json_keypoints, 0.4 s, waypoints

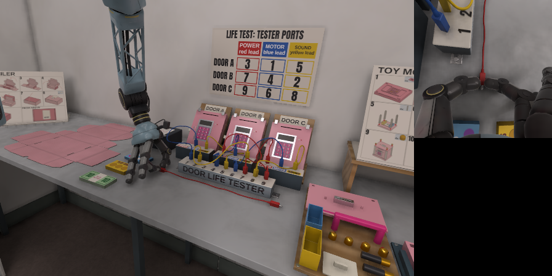R 433 568 8, 30 -41 -86, -66 -74 12, 6, tips 0 -17 157, 30 122 159, 0 12 159, -30 121 160. Base. Camera 375 -188 402, 27 90 -34, 96 -27 5
{"arm": {"points": [397.6, 617.8, 111.2, 441.9, 578.0, 6.2, 424.7, 558.9, 9.4], "thumb": [0.0, -17.1, 157.0], "index": [30.3, 122.1, 158.8], "middle": [0.0, 12.2, 159.2], "ring": [-30.3, 121.4, 159.7]}, "base": [0.0, 0.0, 0.000]}

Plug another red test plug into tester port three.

{"arm": {"points": [381.1, 612.2, 136.4, 422.8, 570.2, 31.5, 409.5, 555.5, 34.0], "thumb": [0.0, -8.9, 153.4], "index": [30.3, 108.8, 168.7], "middle": [0.0, 0.2, 153.4], "ring": [-30.3, 108.6, 168.9]}, "base": [0.4, 0.2, 0.000]}
